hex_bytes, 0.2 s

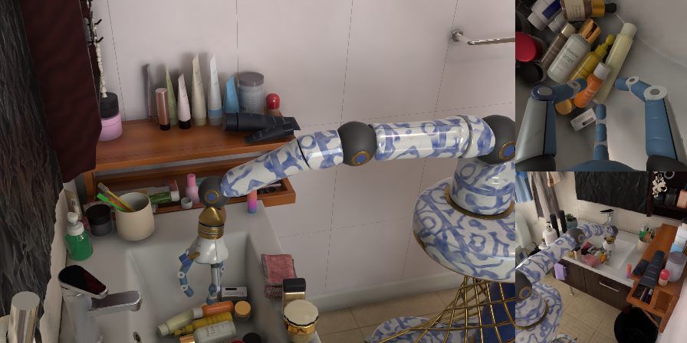R -126 922 900, -12 95 -29, -49 20 85, 48, tips 0 -32 146, 28 16 146, -28 16 146. Camera 991, 0 54 84, 100 0 0

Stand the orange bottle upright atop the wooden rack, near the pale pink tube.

7F37F782B800800800A89800800800800800800800800800
